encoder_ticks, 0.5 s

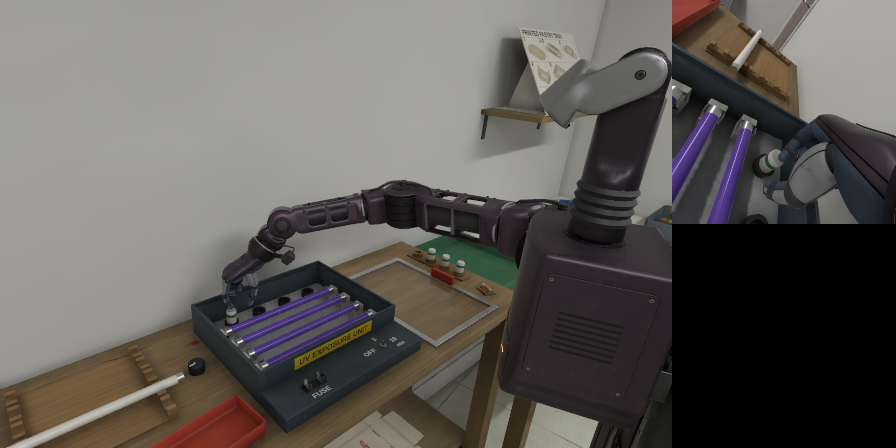R joints 85 27 -98 59 103 -42 -19, 650 -89 65, 1 1 -100, 71 71 2, 15, tips 13 19 104, 13 58 105, 5 37 62, -9 34 55, -18 33 50. Torso joints 658. Base. Camera 149 582 591, 36 -85 -38, -91 -40 4
3015,2359,934,2718,3225,1566,1827,15,13,19,104,13,58,105,5,37,62,-9,34,55,-18,33,50,658,0,0,2048

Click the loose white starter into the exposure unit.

3012,2351,913,2703,3245,1572,1812,20,12,17,104,12,65,106,5,37,62,-9,34,55,-18,33,50,658,0,0,2048
